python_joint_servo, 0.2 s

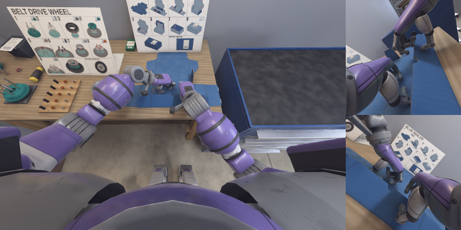R joints 12 14 -35 116 -16 -63 35, 419 -48 33, 28 3 -96, 95 11 28, 20, tips 17 22 105, 17 70 107, 6 43 74, -10 40 66. L joints 41 25 -43 84 63 -53 -39, 471 30 0, 7 -13 -99, -42 89 -15, 12, tips 17 -27 104, 18 -65 108, 6 -44 74, -10 -40 66. Torso joints 523. Base. Head 0 66. Camera 80 -1 536, 41 0 -91, 0 -100 0
right.servo_j([0.209, 0.252, -0.606, 2.022, -0.286, -1.096, 0.620])
right.gripper.move(0.020)
right.move_thumb(0.017, 0.022, 0.105)
right.move_index(0.017, 0.070, 0.107)
right.move_middle(0.006, 0.043, 0.074)
right.move_ring(-0.010, 0.040, 0.066)
left.servo_j([0.709, 0.432, -0.745, 1.459, 1.108, -0.920, -0.688])
left.gripper.move(0.012)
left.move_thumb(0.017, -0.027, 0.104)
left.move_index(0.018, -0.065, 0.108)
left.move_middle(0.006, -0.044, 0.074)
left.move_ring(-0.010, -0.040, 0.066)
torso.move(0.523)
base.move(0.000, 0.000, 0.000)
head.move(-0.001, 1.149)

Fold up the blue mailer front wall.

right.servo_j([0.230, 0.244, -0.601, 1.979, -0.262, -1.090, 0.615])
right.move_thumb(0.017, 0.022, 0.106)
right.move_index(0.017, 0.071, 0.107)
left.servo_j([0.690, 0.426, -0.736, 1.407, 1.165, -0.882, -0.776])
left.gripper.move(0.014)
left.move_thumb(0.017, -0.025, 0.104)
left.move_index(0.017, -0.065, 0.108)
left.move_middle(0.006, -0.044, 0.075)
torso.move(0.522)
